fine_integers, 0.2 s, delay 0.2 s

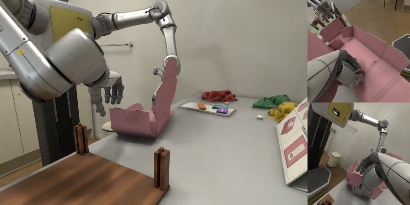R 592 -246 901, -28 32 -91, -29 87 39, 42, tips 14 22 134, 25 79 135, 6 80 135, -12 80 131. L 588 90 790, -9 23 -97, -5 97 23, 0, tips 18 -47 131, 25 -63 133, 6 -61 130, -19 -118 128. Base. Camera 980 -608 1037, -50 83 -24, 85 52 1
59154,-24573,90052,5110,-28246,-5427,4172,1386,2169,13371,2466,7928,13524,607,7996,13538,-1152,8043,13108,58850,9015,78962,909,-30322,-3546,0,1822,-4668,13064,2466,-6313,13288,609,-6058,13026,-1855,-11799,12848,0,0,0

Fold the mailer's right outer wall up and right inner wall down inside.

60141,-24603,88048,5104,-28345,-5425,4162,1399,2141,13363,2463,7977,13519,608,7987,13542,-1155,8024,13105,58557,9148,78341,747,-30082,-3806,7,2122,-6175,12382,2410,-5861,13157,598,-5655,12849,-1671,-11705,12914,-4,-7,1
